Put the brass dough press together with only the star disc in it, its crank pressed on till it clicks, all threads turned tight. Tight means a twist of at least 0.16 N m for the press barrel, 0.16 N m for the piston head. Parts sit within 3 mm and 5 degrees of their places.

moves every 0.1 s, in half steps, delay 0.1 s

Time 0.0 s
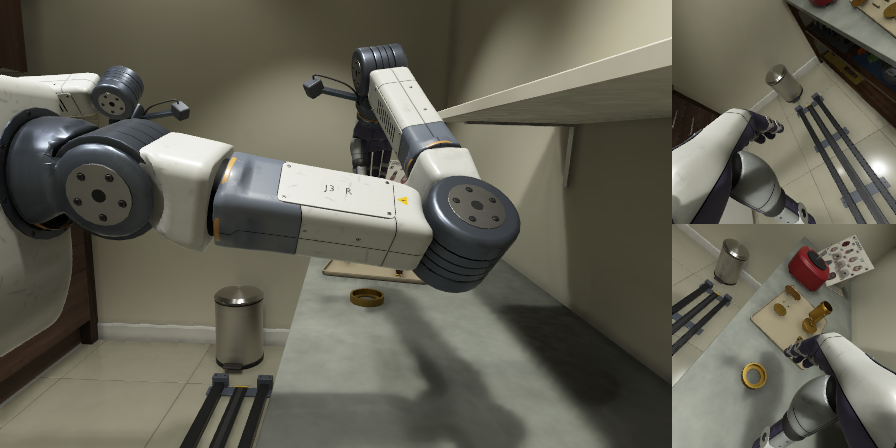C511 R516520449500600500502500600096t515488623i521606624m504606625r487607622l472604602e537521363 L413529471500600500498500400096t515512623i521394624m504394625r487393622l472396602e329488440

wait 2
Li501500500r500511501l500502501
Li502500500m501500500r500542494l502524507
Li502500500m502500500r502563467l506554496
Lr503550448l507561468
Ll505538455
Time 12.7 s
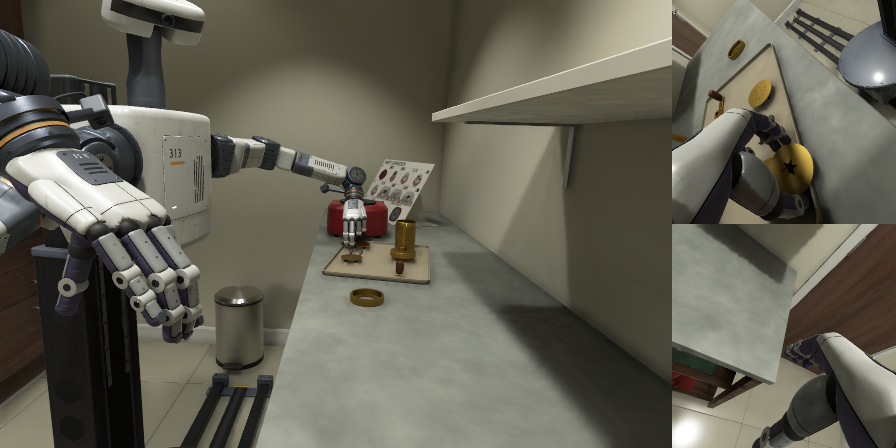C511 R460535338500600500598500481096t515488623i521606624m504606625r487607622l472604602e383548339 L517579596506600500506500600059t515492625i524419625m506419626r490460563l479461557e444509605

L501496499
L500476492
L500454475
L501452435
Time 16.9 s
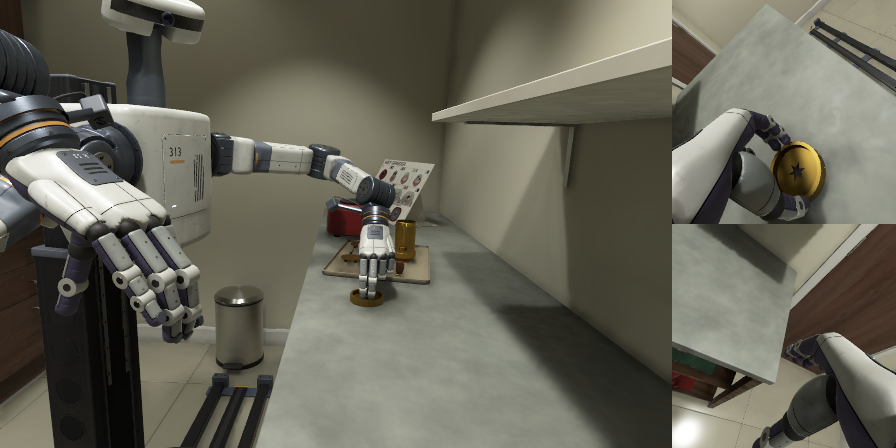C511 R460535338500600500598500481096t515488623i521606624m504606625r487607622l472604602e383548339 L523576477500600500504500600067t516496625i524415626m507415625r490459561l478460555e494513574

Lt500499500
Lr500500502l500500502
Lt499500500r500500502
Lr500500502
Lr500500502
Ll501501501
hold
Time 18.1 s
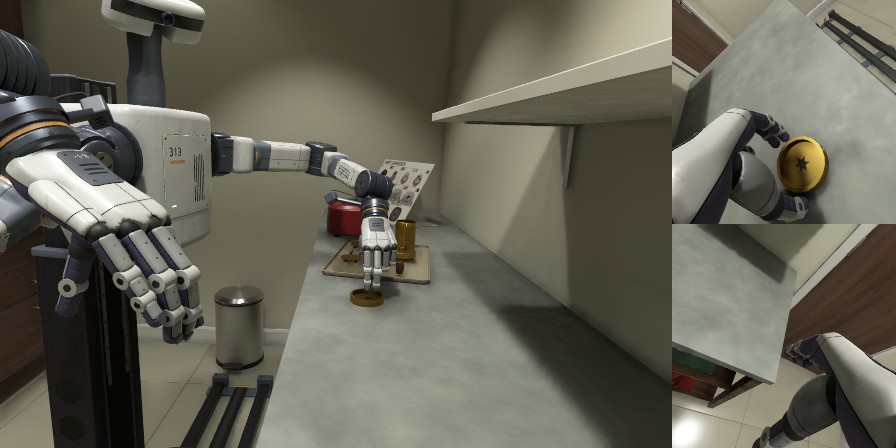C511 R460535338500600500598500481096t515488623i521606624m504606625r487607622l472604602e383548339 L527569487500600500486500599073t515497625i524409626m507409625r490460566l478461560e487510582

L541458622500462500500e426482564
L542462624500462500500e424484554
L541464622501464501500
L544466622501464501500
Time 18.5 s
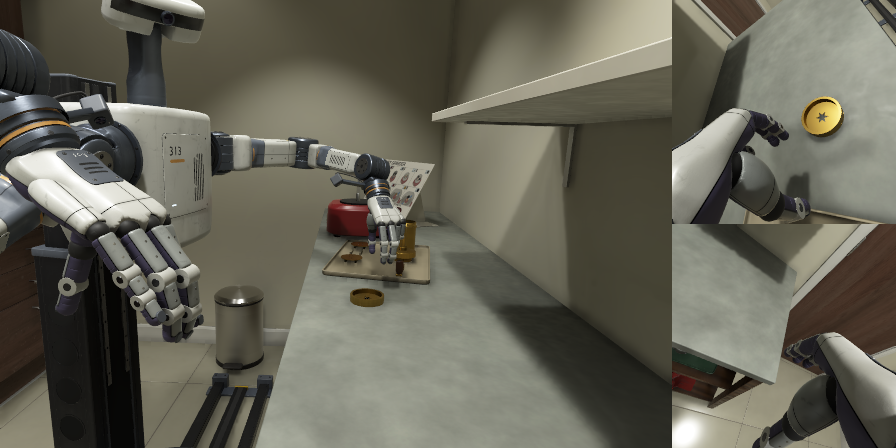C511 R460535338500600500598500481096t515488623i521606624m504606625r487607622l472604602e383548340 L535561511500600500460500592074t515497625i524409626m507409625r490460566l478461560e472507594

L544468622500462500500
L542470624500462500500
L542470626500462500500
L544472625500464500500
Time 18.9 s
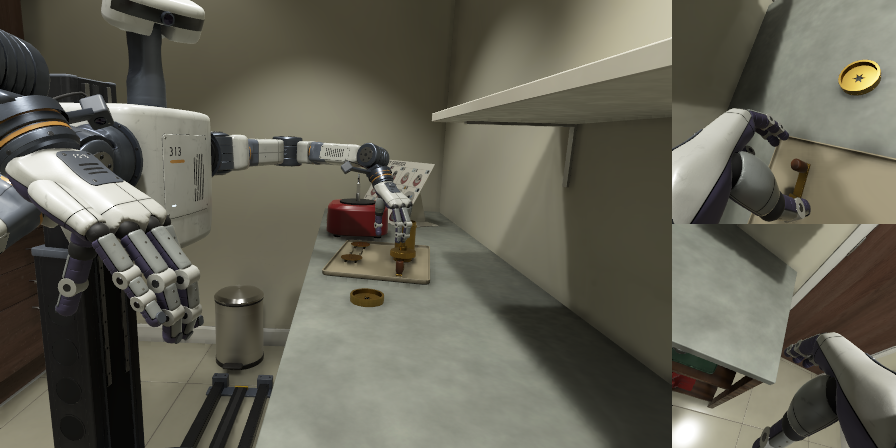C511 R460535338500600500598500481096t515488623i521606624m504606625r487607622l472604602e383548340 L542555533500600499440500580074t515497625i524409626m507409625r490460566l478461560e461507600

L544472625501464499500
L542476624503464500500
L542478626503462500500
L544482625500462500500
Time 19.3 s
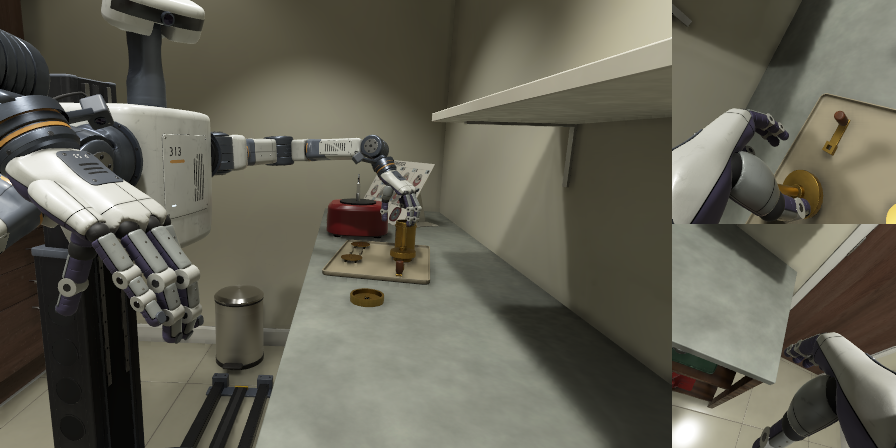C511 R460535338500600500598500481096t515488623i521606624m504606625r487607622l472604602e383548340 L551550558500600500422500563074t515497625i524409626m507409625r490460566l478461560e457507601

L545486626500462500500
L538498611501462499500
L529512587503462500500
L518516553503470500500
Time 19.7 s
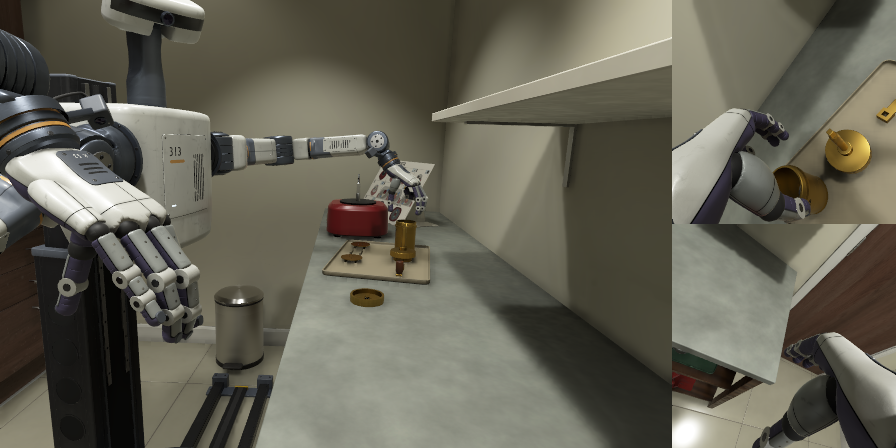C511 R460535338500600500598500481096t515488623i521606624m504606625r487607622l472604602e383548340 L559548582500600499408500540074t515497625i524409626m507409625r490460566l478461560e457507601

L508510523
L503504506501496499500
hold
hold
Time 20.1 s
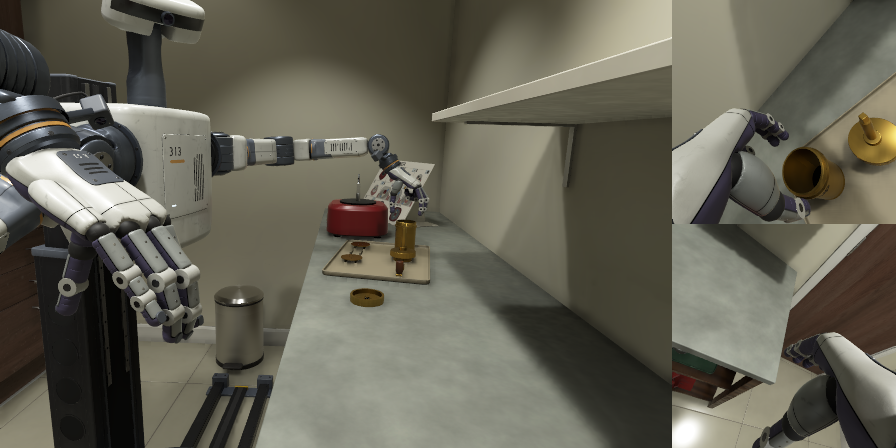C511 R460535338500600500598500481096t515488623i521606624m504606625r487607622l472604602e383548340 L561550587500600500405500530074t515497625i524409626m507409625r490460566l478461560e457507601

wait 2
L500498497
hold
L501500499
hold
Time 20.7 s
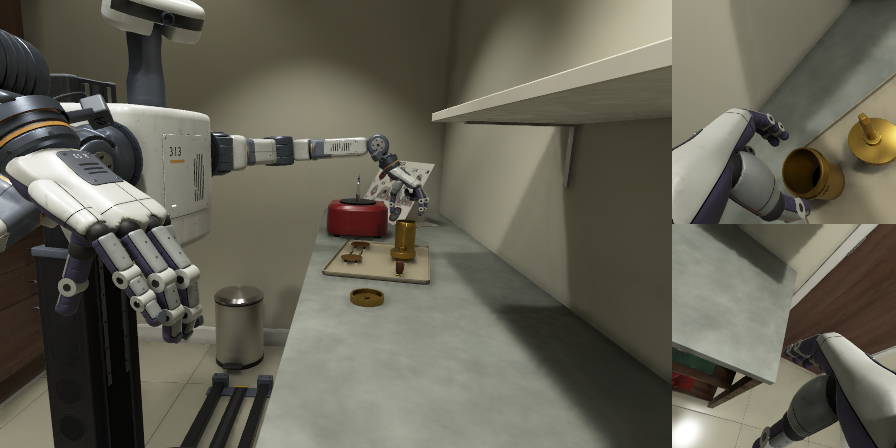C511 R460535338500600500598500481096t515488623i521606624m504606625r487607622l472604602e383548340 L561550587500600500405500530074t515497625i524409626m507409625r490460566l478461560e457507601

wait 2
L499514499
L500528497
L500540497
L500538500t500496500i500504500m500505500
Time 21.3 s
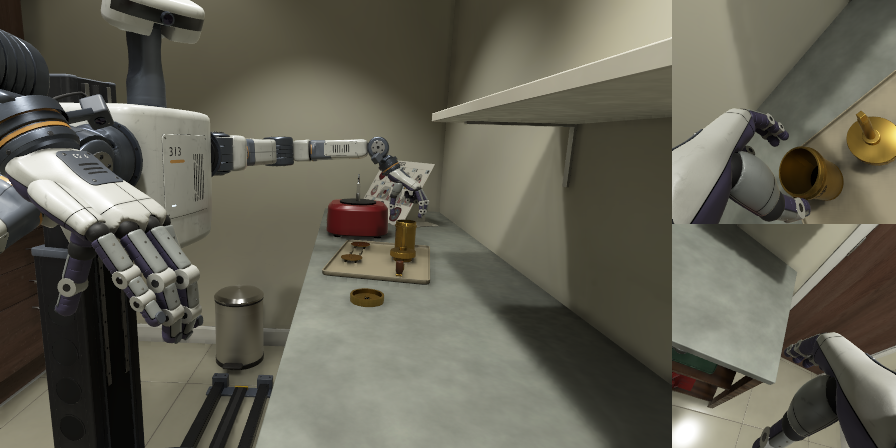C511 R460535338500600500598500481096t515488623i521606624m504606625r487607622l472604602e383548340 L561553586500600500405500530074t515497625i524409626m507409625r490460566l478461560e457508601

L500528500
L500516500i500504500m500505500
L500506500t500496500i500504500m500505500
Li500504500m500505500
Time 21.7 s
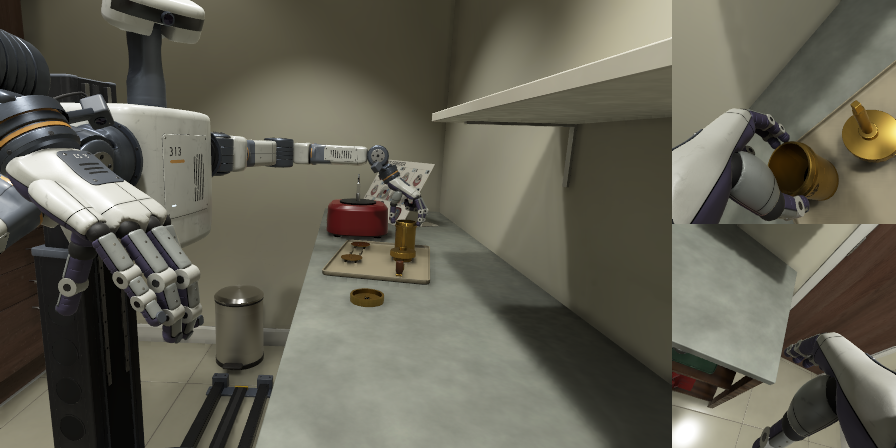C511 R460535338500600500598500481096t515488623i521606624m504606625r487607622l472604602e383548340 L561559586500600500405500530064t515493625i524414626m507415625r490460566l478461560e457508601

Lt500497500i500504500m500505500
L500500500499500501500t500496500i500504500m500500499
Lt500501500i500499500m500499500
Lt500491500i500504500m500506499r500499499l501499499
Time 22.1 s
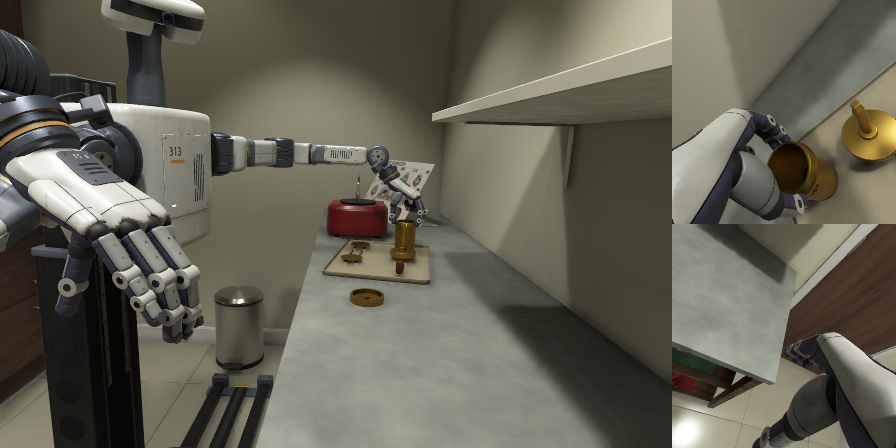C511 R460535338500600500598500481096t515488623i521606624m504606625r487607622l472604602e383548340 L561559586500600500405500530061t515492625i524416626m507416625r490460566l478461560e457508601

Lt501479498i499510499m499512498r500500497l501499497
Lt502470495i499515498m499515497
Lr500500497l501500497
L500484500500498500500t502470494i499515498m500516496r500500497
L499456499500492500500r500500497l501500498
